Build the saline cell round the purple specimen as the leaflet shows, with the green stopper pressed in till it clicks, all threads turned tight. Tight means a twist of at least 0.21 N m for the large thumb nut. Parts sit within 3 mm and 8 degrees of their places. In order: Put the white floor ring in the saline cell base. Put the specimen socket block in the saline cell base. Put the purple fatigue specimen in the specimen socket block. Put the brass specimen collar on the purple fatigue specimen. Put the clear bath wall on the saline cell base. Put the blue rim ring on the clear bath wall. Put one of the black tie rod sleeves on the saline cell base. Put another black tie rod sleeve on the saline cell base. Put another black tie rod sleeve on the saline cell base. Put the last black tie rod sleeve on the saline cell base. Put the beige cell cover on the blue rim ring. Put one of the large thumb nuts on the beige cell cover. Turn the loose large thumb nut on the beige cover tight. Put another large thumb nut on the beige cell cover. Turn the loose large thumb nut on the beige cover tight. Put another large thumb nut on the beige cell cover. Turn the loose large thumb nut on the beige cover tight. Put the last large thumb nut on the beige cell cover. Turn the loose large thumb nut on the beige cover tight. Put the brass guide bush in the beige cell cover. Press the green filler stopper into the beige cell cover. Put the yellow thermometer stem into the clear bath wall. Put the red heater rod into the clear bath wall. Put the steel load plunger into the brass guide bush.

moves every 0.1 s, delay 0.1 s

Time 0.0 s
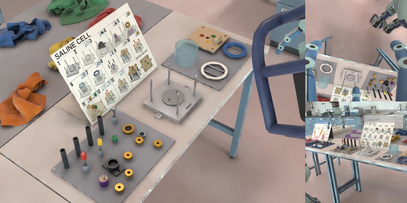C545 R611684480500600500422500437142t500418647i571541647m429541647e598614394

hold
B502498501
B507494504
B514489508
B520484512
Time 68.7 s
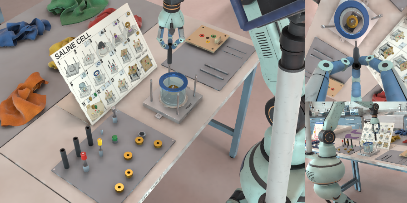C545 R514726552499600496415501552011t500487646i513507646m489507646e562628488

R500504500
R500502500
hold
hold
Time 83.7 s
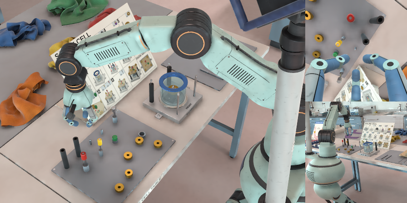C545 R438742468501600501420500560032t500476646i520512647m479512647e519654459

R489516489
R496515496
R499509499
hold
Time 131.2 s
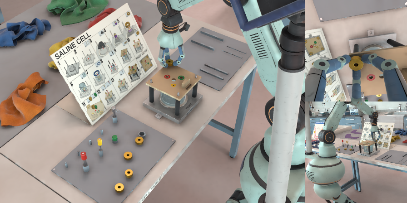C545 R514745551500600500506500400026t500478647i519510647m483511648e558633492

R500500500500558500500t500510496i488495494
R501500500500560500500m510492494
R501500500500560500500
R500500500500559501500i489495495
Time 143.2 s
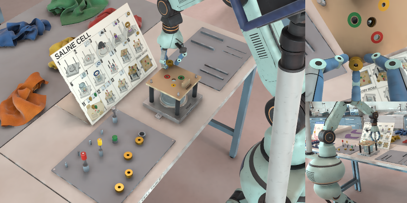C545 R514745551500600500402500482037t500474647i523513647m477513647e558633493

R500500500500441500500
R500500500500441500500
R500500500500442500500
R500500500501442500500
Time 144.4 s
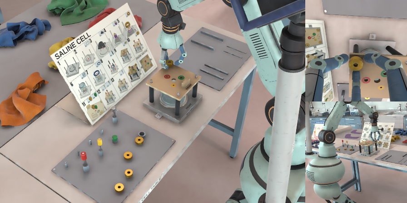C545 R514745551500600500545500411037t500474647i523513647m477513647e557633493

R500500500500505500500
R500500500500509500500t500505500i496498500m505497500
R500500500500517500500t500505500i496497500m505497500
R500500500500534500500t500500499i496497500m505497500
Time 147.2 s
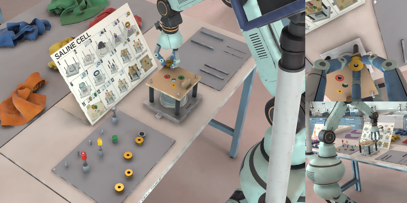C545 R514746551500600500597500477024t500480647i518510646m483511647e557633493

R500500500500555500500
R500500499500533500500
R500500499500513500500
hold
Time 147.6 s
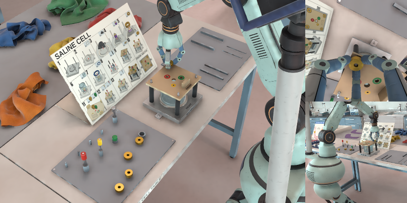C545 R514746551500600500573500431024t500480647i517510646m483510647e557633493

hold
R500499500500497500500t500507497i492497497m508492496
R500498500500494500500t500502499i497499499m503497499
R500498500500488500500t500499500i501500500m499501500
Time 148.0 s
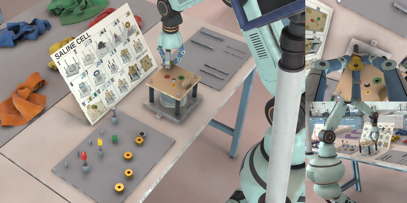C545 R514746551500600500575500434025t500479647i517511646m482510647e557633493

R500498500500479500500t500497500i503501500m498502500
R500499500500463500500t500495500i505502500m496503499
R500500500500449500500t500495500i506503500m495503499
R500500500500443500500i504502500m496502499
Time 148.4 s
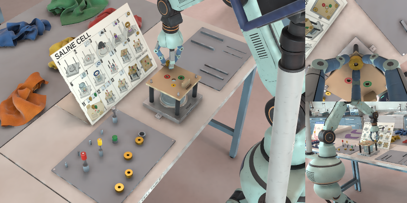C545 R514745551500600500598500481034t500474647i522512646m479512647e558633493

R500500500500442500500t500499500i501501500m498501500
R500500500500441500500
R500500500500441500500
R500500500500442500500
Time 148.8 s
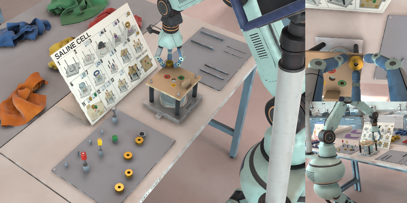C545 R514745551500600500577500564037t500473647i523514646m477513646e558633493

R500500500500442499500
R500500500500442499500
R500500500500442500500
R500500500499442500500
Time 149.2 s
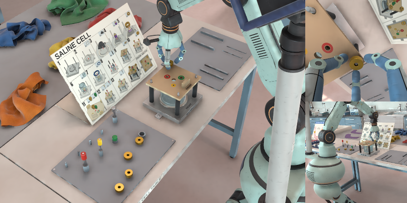C545 R514745551500600500500500600037t500473647i523514646m477513647e558633493

R500500500499442500500
R500500500500441500500
R500500500500441500500
R500500500500442500500
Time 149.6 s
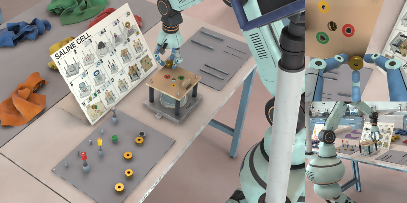C545 R514745551500600500423500564037t500473647i523514646m477513647e558633493

R500500500500442500500
R500500500500442499500
R500500500500442499500
R500500500500441500500
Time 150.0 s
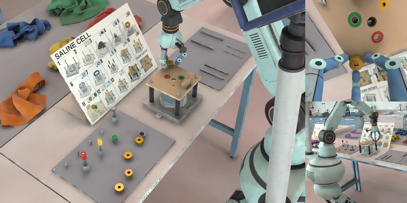C545 R514745551500600500402500482037t500473647i523514646m477513647e557633493

R500500500500445500500
R500500500500466500500
R500501500500488500500
hold
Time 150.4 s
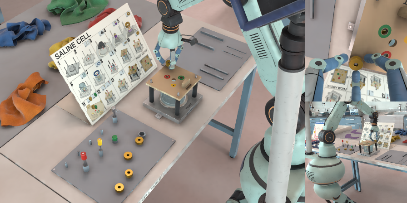C545 R514745551500600500424500435037t500473647i523514646m477513647e558633493

R500500500
Rt500506499i497498500m504498500
R500500500500502500500
R500500500500505500500t500506500i496498500m504498500
R500500500500510500500t500504500i496498500m504498500
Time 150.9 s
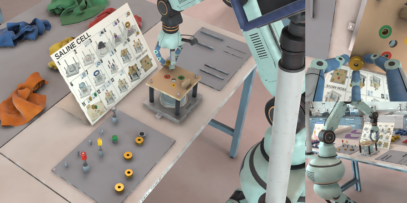C545 R514745551500600500423500436030t500478646i520512646m480512647e558633493

R500500500500516500500t500499500i496498500m504497500
R500500500500530500500i496497500m500499500
R499500500500543500500t500506498i495497498m506496497
R500500500500550500500t500515494i485491492m516490491
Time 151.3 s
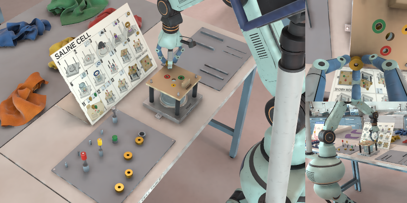C545 R514745551500600500406500467027t500478647i518510647m481511647e557633493

R500500500500551500500t500522490i476487484m525485484
R500500500500551500500t500522489i475486483m526484483
R500499500500551500500
R500499500500551500500i475487484m524484484
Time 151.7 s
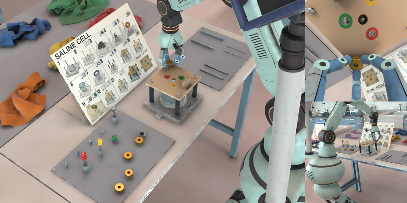C545 R514745551500600500409501541023t500481646i517509646m483511646e557633493

R500499500501551501500
R500499500501551501500
R500499500500550500500
R500499500500541500500
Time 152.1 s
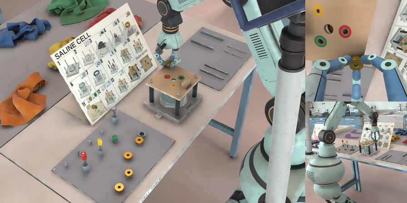C545 R514745551500600500463500593023t500481646i517509646m483511646e557633493

R500499500500532500500
R500499500500529500500
R500499500500528500500
R501499500501528500500
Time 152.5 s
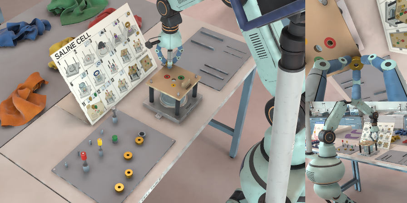C545 R514745551501600500512500599023t500481646i517509646m483511646e557633493

R501499500501528501500
R500499500500528501500
R500499500500528500500
R501499500500528500500
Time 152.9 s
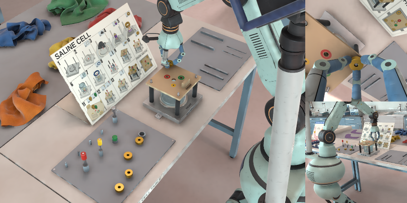C545 R514746551500600500552500585023t500481646i517509646m483511646e557633493

R501499500500528500500
R501499500500528500500i474489484m524484484
R500499500500528500500
R500499500500528500500
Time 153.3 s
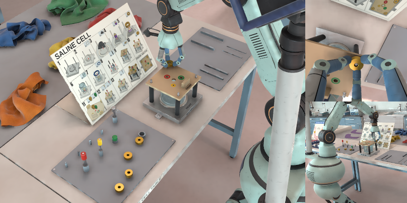C545 R514746551500600500582500557023t500481646i518508646m484512646e557633493

R501499500501528500500
R501499500501528500500
R501499500500528500500i473490484m522482484
R501499500500529500500
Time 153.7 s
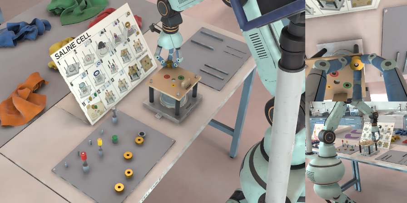C545 R514746551500600500598500519023t500481646i519507646m485514646e557633493

R501499499500528500500i472494484m520479484
R501499499500520500500i472497485m519477485
R501499499500513499500i470499485m517475485
R501499499500511499500t501521489i470501485m516473485
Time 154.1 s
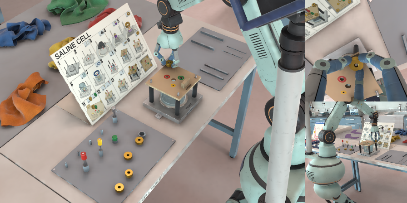C545 R514746551500600500599500484023t500481646i519503645m487517645e557633493

R501499499500510500500
R501499499500510500500t501521488i469502484m515471484
R501500500500497500500
R500500500
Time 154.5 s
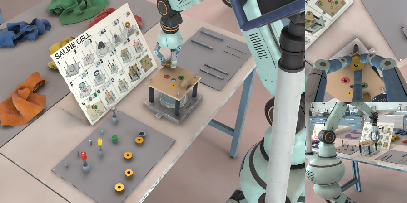C545 R514746551500600500596500473023t500481646i517509646m484512646e557633493

Rt501521488i473493485m520478484
Rt501521489i476490486m523482485
hold
R500500499500502500500
R501500498500506500500t501521489i476489486m524483484
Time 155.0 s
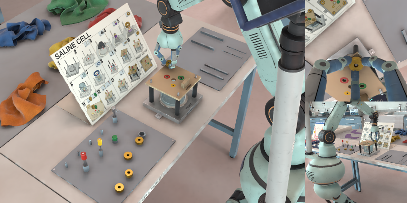C545 R514746551500600500598500478023t500481646i514512645m481509646e557633493

R501500497500508500500
R501500497500508500500
R500500498500507500500
R500500498500507499500
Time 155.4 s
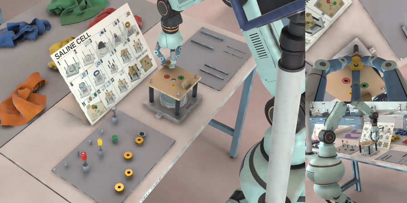C545 R514746551500600500595500469023t500481646i516511646m483510646e557633493

R501500498500506499500
hold
hold
hold
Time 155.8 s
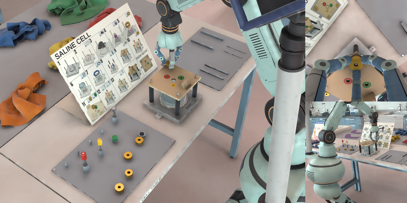C545 R514745551501600501593500464023t500481646i517510646m484511646e557633493

R501500499499505500500
R501500499499509501500
R501500499500508501500t501522488i473491484m521482485
R501500499500506500500
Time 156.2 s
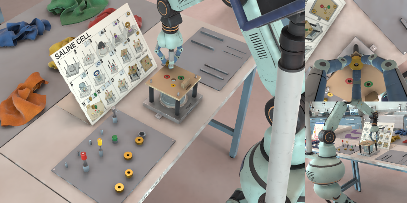C545 R514745551500600500590500456023t500481646i517510646m484511646e557633493

hold
hold
hold
R501499499500499500500t500512495i486495494m511490494
R501499499500496500500t500501500i499500500m501500500
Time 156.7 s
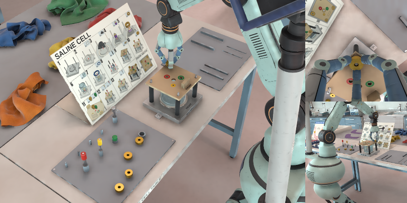C545 R514745551500600500589500454023t500481646i517510646m484511646e557633493

R501499499500489500500t500498500i502501500m498501500
R501499499500480500500t500496500i503502500m496502500
R500500499500466500500t500495499i504503500m495502500
R500500500499454500500t500495499
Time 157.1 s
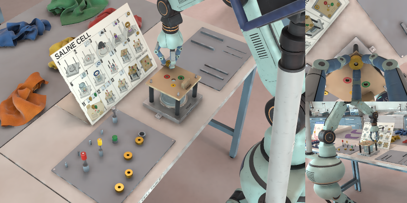C545 R514745551500600501597500477030t500477647i520511646m481512646e558633492

R500500500499449499500t500497500m497501500
R500500500500448500500m498500500
R500500500500448500500
R500500500500452500500
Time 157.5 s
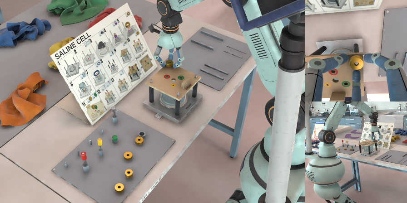C545 R514745551500600500586500550037t500473647i523513647m478513646e558633492

R500501500500470500500
R500500500500489500500
R500500500
hold
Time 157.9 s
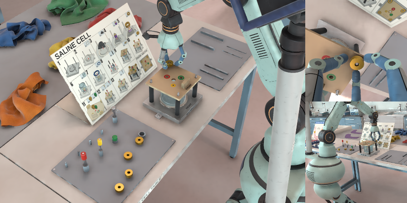C545 R514745551500600500562500579037t500473647i523513647m477513646e558633492

R500500500500501500500t500505500i495497500m504498500
R500500500500503500500
R500500501500505500500t500505500m504498500
R500500501500509500500t500505500i499500500m504497500
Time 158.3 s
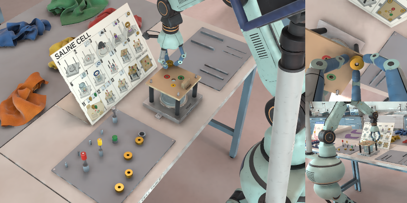C545 R514745551500600500564500577030t500477647i520511647m480512646e557633493

R500500500500514500500t500505500m504497500
R500500500500521500500t500501500m504497500
R500500500500526500500t500504498i492496497m505497498
R500500500500528500500t500512494i482490491m515491492
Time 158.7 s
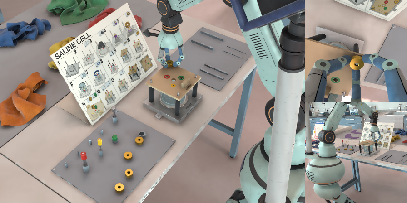C545 R514745551500600500581500558027t500479647i520511647m483511647e557633493

R500500500500529500500t500517492i478488488m518488489
R500500500500528500500i477489487m517486488
R500500500500528500500t500519491i475489486m518484487
R500500500500529500500t500516492i477493489m515484489
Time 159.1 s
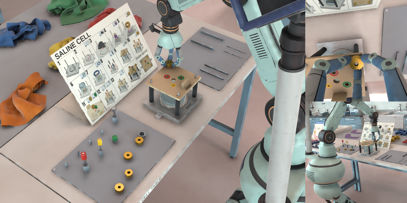C545 R514745551500600500598500519024t500480646i520507646m486513646e557633493

R500499500501529500500t500518491i474494487m515481488
R500499500501528500500t500520489i471495485m516478485
R501499500500527500500t500521489i469496484m517476485
R501499499500521500500i470499485m516473484
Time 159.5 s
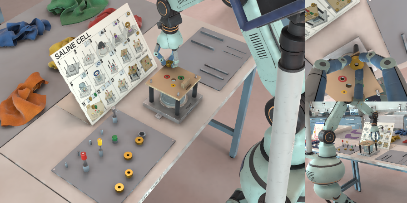C545 R514746551500600500597500478023t500481646i519502645m488516645e557633493

R500499498500514500500i471502486m515471484
R500499498500510500500i471504486m514469483
R501499498500510500500t501521489i470506486m513467483
R500500499500497500500
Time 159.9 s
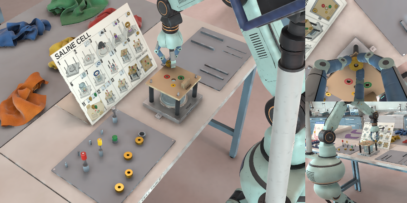C545 R514746551500600500591500458022t500481646i518500645m489517645e557633493

Rt501521489i470508487m512466483
hold
Rt501521489i470508487
hold
Rt501512494i483502493m510480491
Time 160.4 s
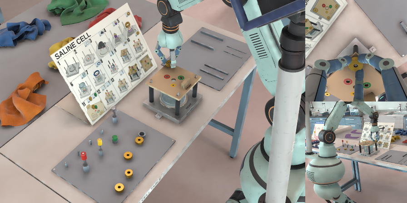C545 R514746552500600500593500463022t500481646i517503645m487516646e557633493

R499499498t500501500i498500500m501498500
R499494498t500498500i502500500m499501500
R500486498t500496500i503502500m496501500
R499479495500497500500t500491500i507507500m490502500
R495477488500490500500i507510500m489500500
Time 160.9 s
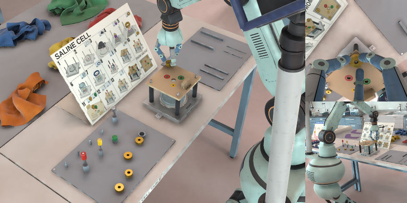C545 R514740550500600500593500464030t500476646i521505646m484518646e559631491

R492482479500481500500i505509501m491499501
R490489473500471500500i502506501m495497501
R489497471500466500500
R489501472499464499500i500502500
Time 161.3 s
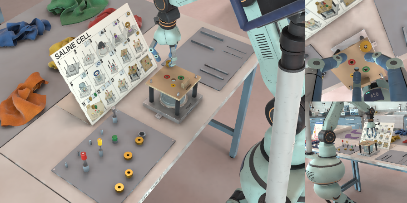C545 R510735540500600501600500502043t500471647i526514647m475516647e560627484

R490502474499464499500m499499500
R491504476499463500500
R492504477500464500500
R492504478500464500500
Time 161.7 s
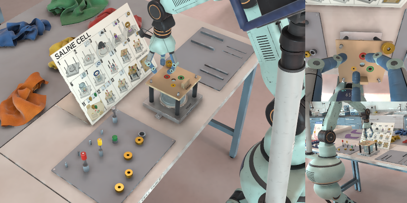C545 R505736529500600501584499554043t500470647i525515646m474515647e559625479

R492505479499464500500
R492506480499464500500
R492505480500464500500
R492505480500464500500
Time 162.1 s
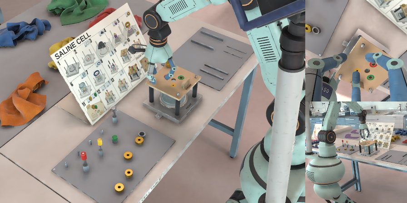C545 R502739520500600501543499590043t500470647i526515646m474515647e558625476

R493505480499464500500
R492506480499463500500
R492506480500464500500
R493506480500465500500
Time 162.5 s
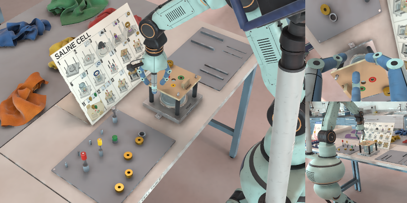C545 R498741511500600501490499599043t500470647i526515646m474515647e557625474

R493506480499464500500
R492507480499464500500
R492507479500464500500
R492508479500464500500
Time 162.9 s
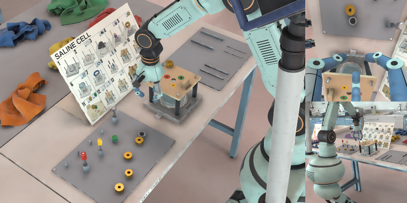C545 R494744501500600501434500575043t500470647i526515646m474515647e555625472

R492508479500463500500
R491509477499463500500
R490510476499464500500
R490512475500465500500
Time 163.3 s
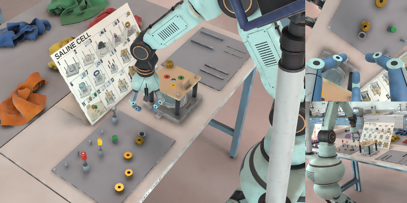C545 R491748492500600500407500536043t500470647i526515646m474515647e551626469

R490516472500464500500
R489520470500465500500
R489525473500471500500
R492529480499481500500
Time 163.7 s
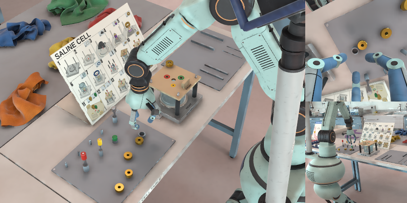C545 R486757480500600501401500487043t500470647i526515646m474515647e544630466

R495529488499489500500
R498524495
R500515499
R501507500
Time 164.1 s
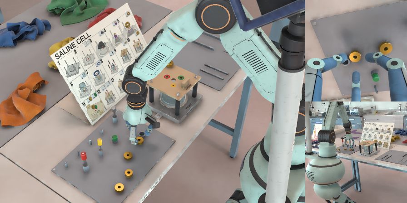C545 R485767477501600500403501477043t500470647i526515646m474515647e538635467

hold
hold
hold
R500506501
R501513501
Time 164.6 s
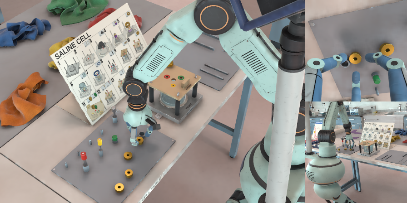C545 R485768477500600500403500477043t500470647i526515646m474515647e537636467

R500514501
R500511501
hold
R500502500
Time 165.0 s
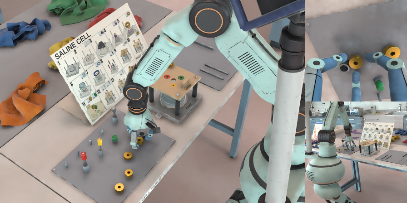C545 R485773478501600500403500477043t500470647i526515646m474515647e534638468

hold
hold
Rt500505500i496498500m505497500
hold
Rt500505500
